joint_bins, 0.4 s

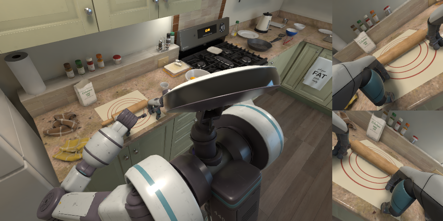R joints 71 55 -63 128 35 -80 63, 617 -170 934, 0 0 -100, 100 6 0, 43, tips 22 26 153, 30 90 155, 6 90 155. L joints 65 36 -57 127 24 -100 67, 607 59 936, 0 0 -100, -100 -5 0, 44, tips 22 -26 153, 30 -90 155, 6 -90 154. Torso joints 487. Base. Camera -66 287 1796, 55 -45 -71, -60 -80 4

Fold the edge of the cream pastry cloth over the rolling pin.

128 128 128 128 128 128 128 94 128 128 128 129 129 128 127 128 128 127 128 128 128 127 129 128 95 128 128 128 128 128 128 128 128 128 128 128 128 128
